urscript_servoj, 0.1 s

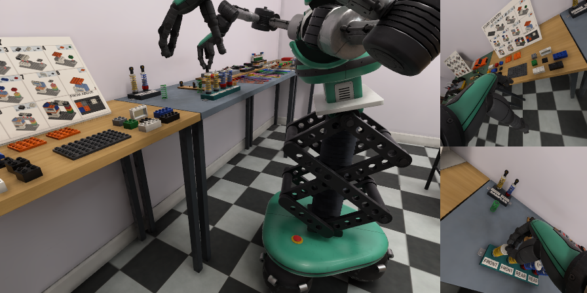R joints 119 33 -91 114 68 -96 97, 518 -51 938, -1 2 -100, 95 -31 -2, 4, tips 15 37 124, 24 55 125, 6 56 125, -10 43 56, -22 42 51. L joints 120 114 -68 130 92 -89 27, 362 432 1022, -1 -1 -100, -98 -19 1, 96, tips 15 12 123, 21 -106 124, 4 -106 125, -13 -107 122, -28 -104 102. Torso joints 149. Base. Camera 139 951 1042, 29 -87 -41, -95 -30 -3
servoj([2.0765, 0.5771, -1.5900, 1.9832, 1.1852, -1.6673, 1.6921]) # right
rq_move(245) # right
set_thumb([0.015, 0.037, 0.124]) # right
set_index([0.024, 0.055, 0.125]) # right
set_middle([0.006, 0.056, 0.125]) # right
set_ring([-0.010, 0.043, 0.056]) # right
set_little([-0.022, 0.042, 0.051]) # right
servoj([2.0885, 1.9862, -1.1905, 2.2722, 1.6053, -1.5484, 0.4755]) # left
rq_move(0) # left
set_thumb([0.015, 0.012, 0.123]) # left
set_index([0.021, -0.106, 0.124]) # left
set_middle([0.004, -0.106, 0.125]) # left
set_ring([-0.013, -0.107, 0.122]) # left
set_little([-0.028, -0.104, 0.102]) # left
set_torso([0.149])
set_base([0.000, 0.000, 0.0000])

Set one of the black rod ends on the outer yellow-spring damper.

servoj([2.1700, 0.3994, -1.6898, 1.8118, 1.3565, -1.8593, 2.1225]) # right
rq_move(255) # right
set_thumb([0.016, 0.042, 0.123]) # right
set_index([0.023, 0.053, 0.124]) # right
set_middle([0.006, 0.054, 0.124]) # right
set_ring([-0.010, 0.042, 0.056]) # right
set_little([-0.021, 0.042, 0.051]) # right
servoj([2.0912, 1.9844, -1.1849, 2.2693, 1.6096, -1.5537, 0.4749]) # left
set_torso([0.147])
set_base([0.000, 0.000, 0.0002])
